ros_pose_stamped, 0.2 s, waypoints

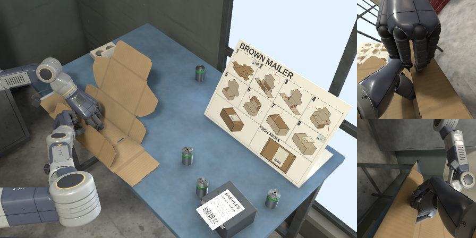R 514 5 856, 73 16 -66, -14 99 8, 2, tips 18 33 126, 24 50 125, 6 50 126, -10 40 67, -21 39 59. L 570 21 819, 24 0 -97, -10 99 -3, 52, tips 16 -14 125, 23 -81 125, 6 -80 125, -10 -40 66, -22 -39 60. Base. Camera 185 -862 1864, 45 49 -75, 74 -67 0
right_pose: {position: {x: 0.5144, y: 0.0047, z: 0.8557}, orientation: {x: -0.050, y: 0.911, z: 0.067, w: 0.405}}
right_gripper: {position: 0.0022}
right_thumb: {thumb_x: 0.0179, thumb_y: 0.0332, thumb_z: 0.1255}
right_index: {index_x: 0.0238, index_y: 0.0505, index_z: 0.1252}
right_middle: {middle_x: 0.0062, middle_y: 0.0504, middle_z: 0.1256}
right_ring: {ring_x: -0.0097, ring_y: 0.0396, ring_z: 0.0666}
right_little: {little_x: -0.0210, little_y: 0.0388, little_z: 0.0594}
left_pose: {position: {x: 0.5702, y: 0.0207, z: 0.8193}, orientation: {x: -0.052, y: 0.991, z: -0.008, w: 0.122}}
left_gripper: {position: 0.0517}
left_thumb: {thumb_x: 0.0161, thumb_y: -0.0140, thumb_z: 0.1247}
left_index: {index_x: 0.0227, index_y: -0.0814, index_z: 0.1254}
left_middle: {middle_x: 0.0063, middle_y: -0.0801, middle_z: 0.1252}
left_ring: {ring_x: -0.0098, ring_y: -0.0401, ring_z: 0.0662}
left_little: {little_x: -0.0217, little_y: -0.0390, little_z: 0.0599}
base: {forward: 0.0000, left: 0.0000, turn_left: 0.000}

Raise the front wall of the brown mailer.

right_pose: {position: {x: 0.4972, y: 0.0035, z: 0.8573}, orientation: {x: -0.062, y: 0.887, z: 0.090, w: 0.449}}
right_gripper: {position: 0.0000}
right_thumb: {thumb_x: 0.0146, thumb_y: 0.0424, thumb_z: 0.1244}
right_index: {index_x: 0.0236, index_y: 0.0511, index_z: 0.1259}
right_middle: {middle_x: 0.0062, middle_y: 0.0510, middle_z: 0.1250}
right_ring: {ring_x: -0.0098, ring_y: 0.0397, ring_z: 0.0665}
right_little: {little_x: -0.0205, little_y: 0.0391, little_z: 0.0599}
left_pose: {position: {x: 0.5666, y: 0.0206, z: 0.8017}, orientation: {x: -0.035, y: 0.991, z: -0.016, w: 0.132}}
left_gripper: {position: 0.0542}
left_thumb: {thumb_x: 0.0166, thumb_y: -0.0120, thumb_z: 0.1255}
left_index: {index_x: 0.0261, index_y: -0.0815, index_z: 0.1254}
left_middle: {middle_x: 0.0065, middle_y: -0.0801, middle_z: 0.1250}
left_ring: {ring_x: -0.0098, ring_y: -0.0402, ring_z: 0.0667}
left_little: {little_x: -0.0210, little_y: -0.0390, little_z: 0.0597}
